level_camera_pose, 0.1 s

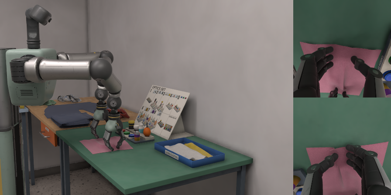R -166 547 1690, -1 100 0, -91 -1 -41, 20, tips 0 -19 145, 23 18 146, 0 18 147, -23 18 146. L -255 531 1865, -1 100 0, 90 1 43, 46, tips 0 32 145, 23 -31 147, 0 -31 147, -23 -31 147. Base. Camera 566, 0 17 99, 100 0 0
R459637672499600500409499459020t500500500i500500500m500500500r500500500 L436633716499600500590501543046t500500500i500500500m500500500r500500500 B500500500

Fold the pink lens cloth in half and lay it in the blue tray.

R458638672499600499409499459020t500499500m500500499r500501500 L437633716499600500590501543046
